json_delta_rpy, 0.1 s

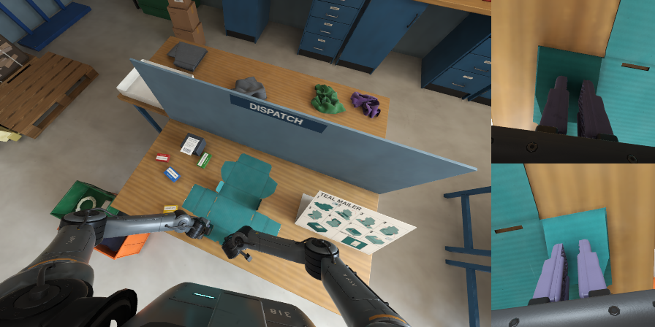R 125 52 839, 0 0 -100, -97 25 0, 16. L 172 227 839, 0 0 -100, 97 -25 0, 16. Base. Head 10 69. Camera 215 10 1813, 36 6 -93, 18 -98 0

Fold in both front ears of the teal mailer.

{"right": {"position": {"x": -4.4, "y": -17.0, "z": 9.1}}, "left": {"position": {"x": 4.6, "y": 16.9, "z": 9.1}}}
